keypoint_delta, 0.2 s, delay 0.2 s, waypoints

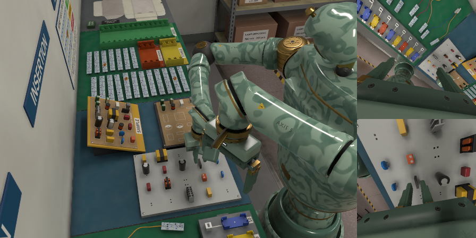R 71 893 763, 0 100 0, -98 0 -20, 22. L 102 572 454, 0 100 0, -66 0 75, 110. Base. Camera 931, -1 68 74, 100 1 0

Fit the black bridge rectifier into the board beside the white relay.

R500518500499501500499500500 L499500501 B500499500
